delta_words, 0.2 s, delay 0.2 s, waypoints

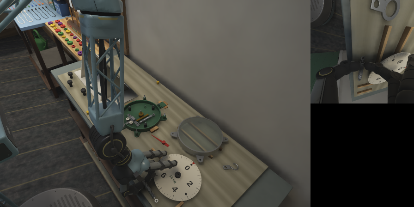R -29 701 321, 34 94 0, 75 -27 61, 10, tips 0 -18 158, 30 124 157, 0 16 160, -30 124 158. Camera 722, 1 69 72, 100 -1 0

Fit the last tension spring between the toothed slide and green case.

R up 1 close 10t500502498i500500500m500494497r500500499
